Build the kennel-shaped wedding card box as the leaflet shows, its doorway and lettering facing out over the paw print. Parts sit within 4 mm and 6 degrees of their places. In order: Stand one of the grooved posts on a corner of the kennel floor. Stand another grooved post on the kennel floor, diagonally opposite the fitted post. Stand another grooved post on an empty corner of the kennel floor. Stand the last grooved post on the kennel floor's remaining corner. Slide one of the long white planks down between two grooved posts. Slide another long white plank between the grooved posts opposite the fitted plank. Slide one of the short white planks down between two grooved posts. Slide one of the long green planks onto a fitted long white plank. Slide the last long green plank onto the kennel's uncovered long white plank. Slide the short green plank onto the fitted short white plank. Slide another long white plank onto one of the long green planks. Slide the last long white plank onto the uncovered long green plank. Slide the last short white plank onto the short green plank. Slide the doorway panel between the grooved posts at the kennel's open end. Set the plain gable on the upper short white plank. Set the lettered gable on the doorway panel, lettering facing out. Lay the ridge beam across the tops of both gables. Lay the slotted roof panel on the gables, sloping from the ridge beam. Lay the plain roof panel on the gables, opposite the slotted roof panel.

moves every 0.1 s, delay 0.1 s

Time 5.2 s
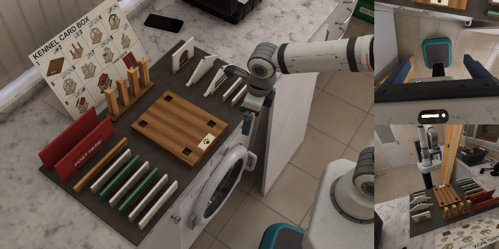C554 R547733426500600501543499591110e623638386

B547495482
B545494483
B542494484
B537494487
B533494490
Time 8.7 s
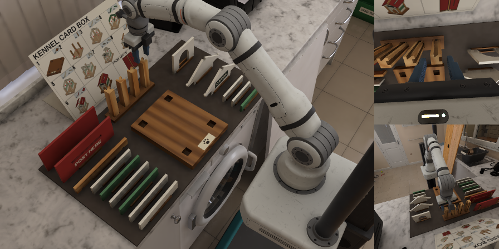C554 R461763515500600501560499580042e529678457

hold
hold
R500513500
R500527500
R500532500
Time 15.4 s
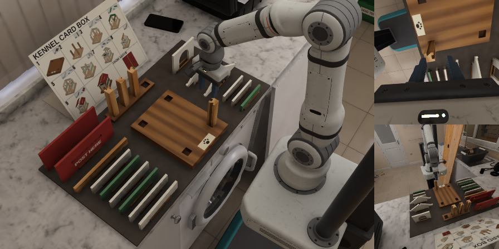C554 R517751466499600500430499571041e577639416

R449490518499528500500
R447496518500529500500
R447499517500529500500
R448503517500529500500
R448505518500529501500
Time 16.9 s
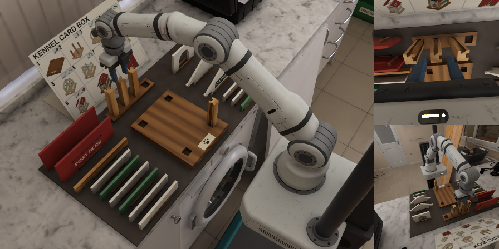C554 R443763491501600500560499580041e521679445

R500500499
R500500500
R500502500
R501513500
R501525500
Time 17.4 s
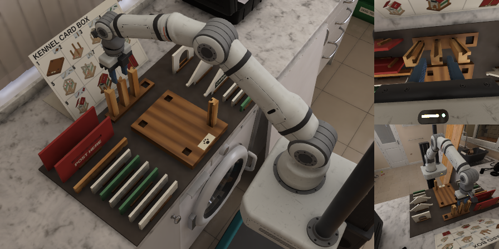C554 R443764491500600500560500580041e521679445

R500530500
R500527500
R500515499
hold
hold
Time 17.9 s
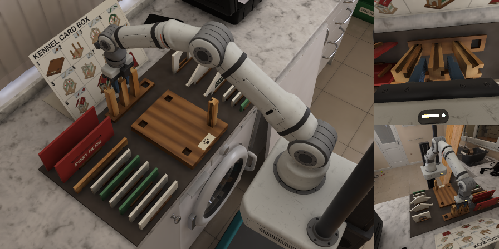C554 R443776491500600500560500580041e518683447

hold
R501500500500500500460
R501500500500500500460
R500499500500500500460
R500499500500500500462
R500500500
hold
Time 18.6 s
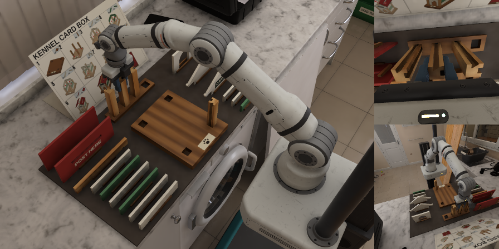C554 R443776491500600500560500580026e518683447

R500498500
R500487500
R501474499500501500500
R505466495499508500500
R509466490498515500500
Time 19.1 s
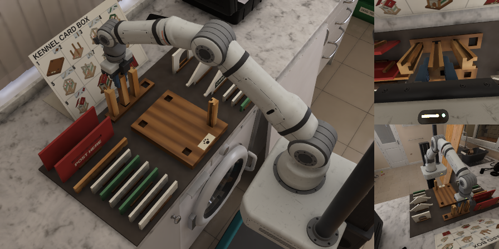C554 R443769490500600500562500578025e519681446

R514477485496524500500
R518488481495532501500
R519494479495535501500
R520495479495535501500
R519496479495535502500
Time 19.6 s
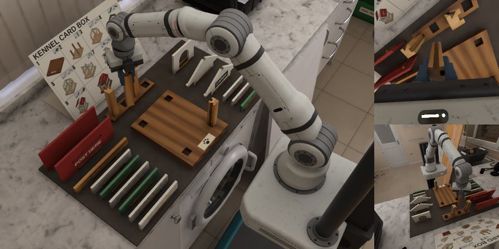C554 R452760481497600494593506536025e528669441

R519497479496535503500
R519498479496535504500
R519499480497535504500
R518501481497534504500
R517504482497532504500
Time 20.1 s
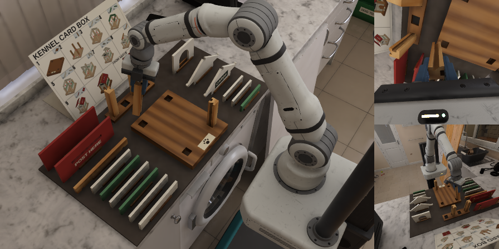C554 R462759470484599493595513470025e540656434

R514508486498525503500
R509510491499517502500
R504507495500509501500
hold
R501499500
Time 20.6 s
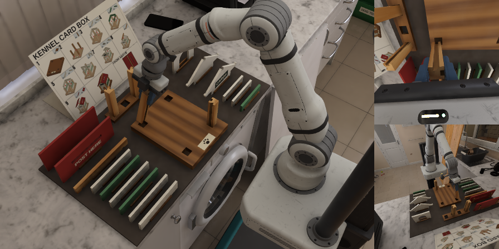C554 R467763465478598497578516440025e547651429

R501500501500500500500
R500502501
R500510500
R500518500
R500514501
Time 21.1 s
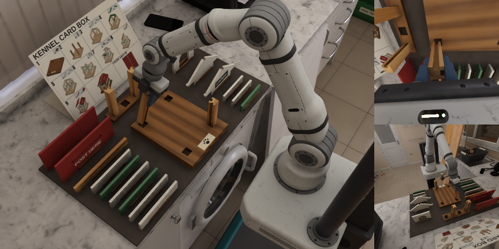C554 R467765465478598497578516440025e546652430

R501506501
R503501500500500499500
R504501500500500498500
R498502500501500494500
R492504499502500490500
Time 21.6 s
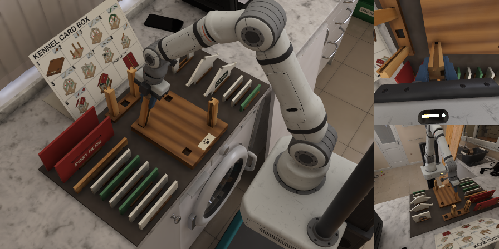C554 R468769465480598497578515440025e544653431

R490507498502500488500
R490509498502500489500
R492509499501500492500
R494509499501500494500
R496505499
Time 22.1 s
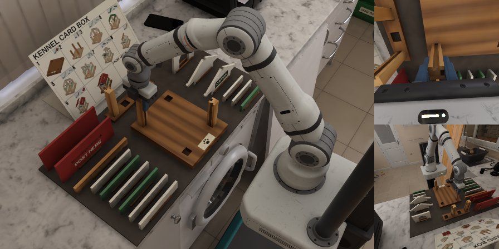C554 R463773464499600501580501440025e534660431

hold
hold
R500501500
R500501500500500500516
hold
hold
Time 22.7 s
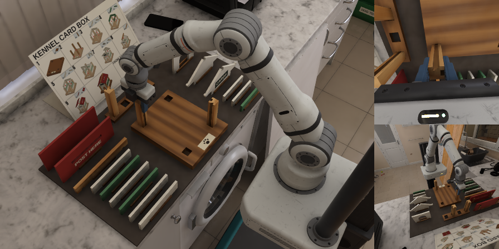C554 R462773464501600501580500440025e532662432

hold
hold
hold
R500498500
R500488500
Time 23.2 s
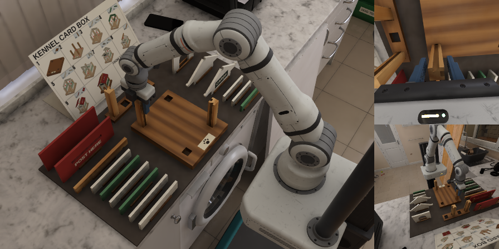C554 R462774464501600501580500440041e532662432

R500476500
R499464501
R495459503
R482467509
R469480516
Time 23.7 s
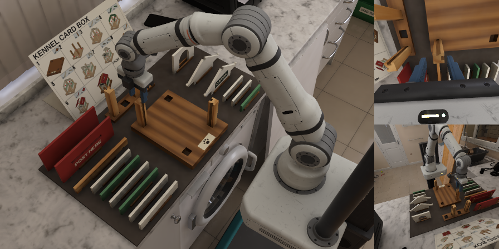C554 R460757465500600501580501440041e536658430

R460495521
R459504522
R462511521500500501500
R466516519
R475518513
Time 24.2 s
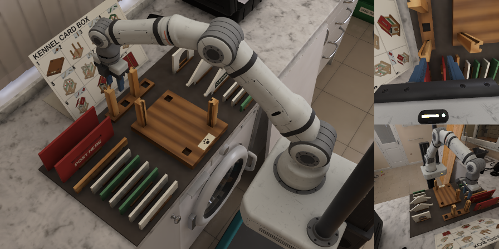C554 R440757476500600501580500440041e523672436

R486517507
R495509503
R499503501
R500500500
hold
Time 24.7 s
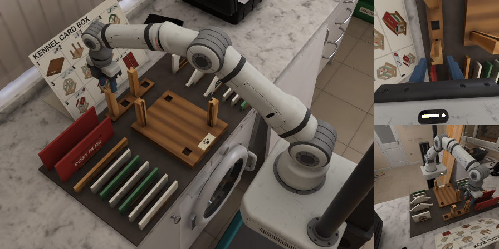C554 R434763479500600501580501440041e516681440

hold
hold
R500513500
R500526500
R500531500
R500526500
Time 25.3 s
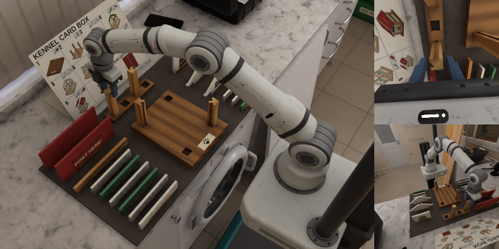C554 R434770479500600501580501440041e515683440

R500515500
R500504500
hold
hold
R500500500500500500460
R500500500500500500460
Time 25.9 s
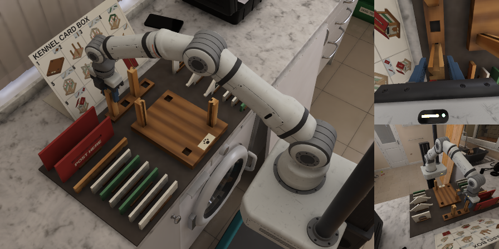C554 R434776479500600501580501440041e514685441

R500500500500500500460
R501499500500500500461
hold
R500500500
R500498500
R500485500
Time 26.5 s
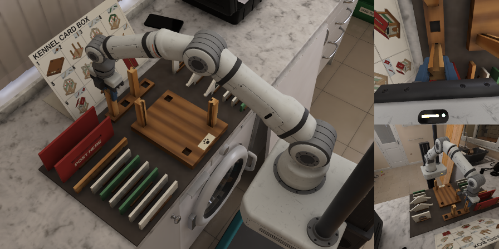C554 R434776479500600501580501440025e514685441

R501472500500498500500
R508467501499488500500
R515470502498476499500
R519478502498468499500
R520487502498465499500
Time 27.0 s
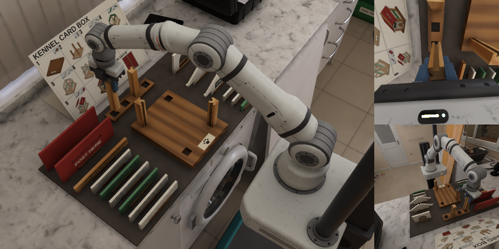C554 R437763480500600500589500455025e518679440

R521492502498464498500
R522494504498463498500
R522495504498463497500
R522495503499463497500
R522497503499463497500
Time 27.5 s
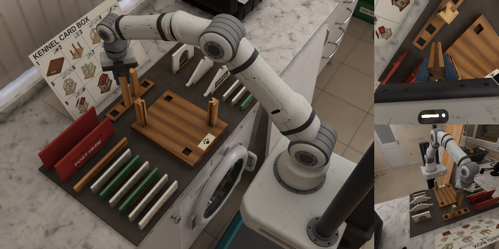C554 R449759481505600498598496522025e525672440

R522497503499463497500
R522498504500464497500
R521498504500464497500
R521499504500463497500
R521499504501463497500
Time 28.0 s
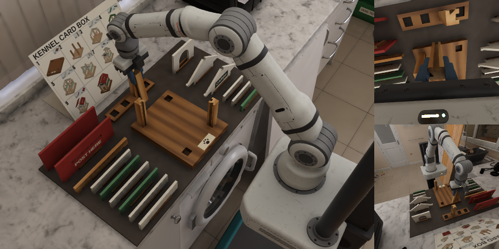C554 R461757483510599502561492579025e530666439

R521500504502463498500
R521500504502463498500
R521500505502464498500
R521501505502464498500
R520502504502463498500
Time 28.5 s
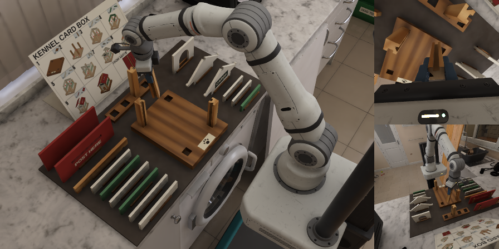C554 R472758486510599512495488599025e538658436

R520503504502463498500
R520504504503464499500
R518506504503466500500
R515508503502472500500
R511509502501480500500
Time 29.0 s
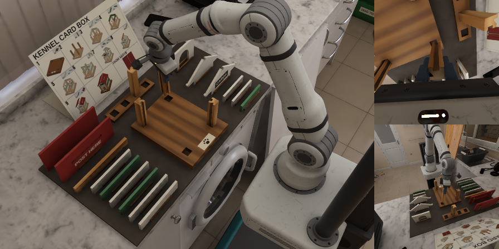C554 R482760488501598521433485573025e548652433

R505506501501489500500
hold
hold
hold
R500510500
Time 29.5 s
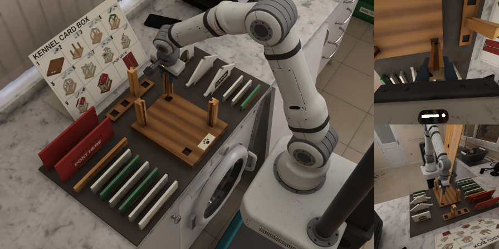C554 R485762489497598522421484559025e550651433

R500519500
R499516500
hold
R501501497
R501501497498500500500
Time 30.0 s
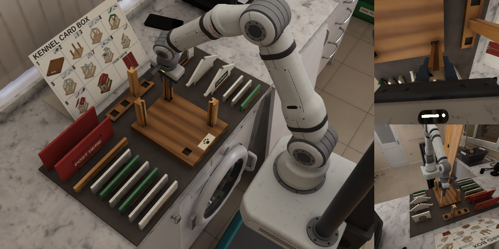C554 R485768489497598522421484559025e547653435

R500503502494500499500
R499504508490500498500
R499507510489500498500
R499508510490500499500
R499509508491500499500
